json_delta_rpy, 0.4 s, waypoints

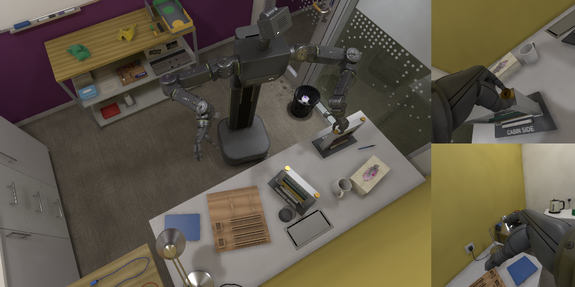R 562 -402 1296, 80 28 -53, 47 -84 27, 81, tips 13 -10 103, 18 89 104, 3 90 105, -11 90 102, -24 88 86. L 467 374 993, 1 0 -100, -88 -47 -1, 12, tips 13 -23 105, 12 -57 105, 5 -37 56, -8 -35 50, -18 -32 46. Base. Camera 993 -452 2291, -43 8 -90, 23 97 -2

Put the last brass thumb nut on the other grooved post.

{"right": {"position": {"x": -0.1, "y": 0.0, "z": 0.0}}, "left": {"position": {"x": 1.1, "y": 2.6, "z": -2.1}, "rotation": {"roll": 0.1, "pitch": 0.6, "yaw": -4.7}, "grip": 0.00, "thumb": {"thumb_x": 0.4, "thumb_y": -5.4, "thumb_z": -1.2}, "index": {"index_x": 0.3, "index_y": 5.6, "index_z": -1.2}, "middle": {"middle_x": 0.0, "middle_y": -0.1, "middle_z": 0.3}, "ring": {"ring_x": -0.1, "ring_y": -0.1, "ring_z": -0.1}, "little": {"little_x": 0.3, "little_y": 0.0, "little_z": 0.2}}, "base": {"forward": 0.1, "left": -0.2, "turn_left": 0.0}}
